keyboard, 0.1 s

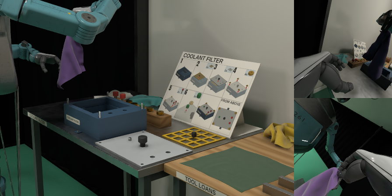R -322 148 1837, -44 87 24, -76 -50 41, 0, tips 16 42 123, 21 55 125, 4 54 124. L -456 350 1988, 34 48 -80, -93 8 -35, 52, tips 15 -13 125, 21 -80 125, 4 -81 125. Base. Camera 511, 0 24 97, 100 0 0

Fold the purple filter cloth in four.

R> a3 s2 q2 L> d8 r4 s5 k1 e2 z2 thumb 0 1 0 index 0 -1 0
